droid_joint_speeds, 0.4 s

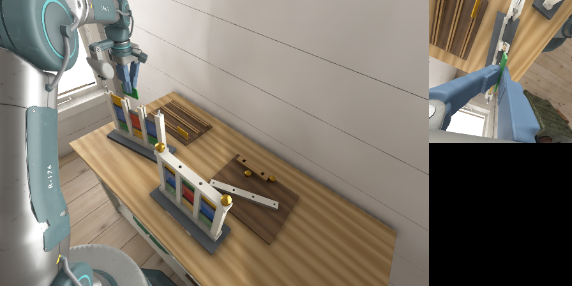R joints -37 35 73 1 73 -60, 532 389 1049, -2 0 -100, -99 -13 2, 3. Torso joints 144. Base. Camera 141 -202 1500, 60 32 -73, 56 -82 11

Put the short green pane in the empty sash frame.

[0.00, 0.05, 0.11, 0.00, -0.15, 0.00, 1.00, 0.000, 0.000, 0.000, 0.000]
